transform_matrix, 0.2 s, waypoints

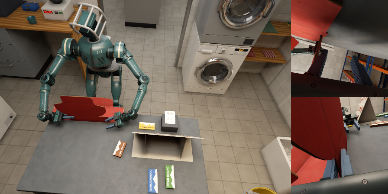R 570 -83 58, -14 99 -5, 99 14 0, 8. L 606 181 41, 22 -89 -39, 96 26 -5, 51. Base. Camera 1287 453 1194, -64 0 -76, -6 100 4
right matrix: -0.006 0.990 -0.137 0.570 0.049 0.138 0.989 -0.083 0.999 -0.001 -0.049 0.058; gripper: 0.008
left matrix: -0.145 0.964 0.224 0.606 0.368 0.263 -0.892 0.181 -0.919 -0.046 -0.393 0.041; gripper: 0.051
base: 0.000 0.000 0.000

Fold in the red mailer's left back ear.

right matrix: -0.010 0.990 -0.140 0.570 0.063 0.140 0.988 -0.083 0.998 0.001 -0.063 0.054; gripper: 0.004
left matrix: -0.095 0.986 0.134 0.581 0.369 0.160 -0.916 0.178 -0.925 -0.037 -0.379 0.041; gripper: 0.052
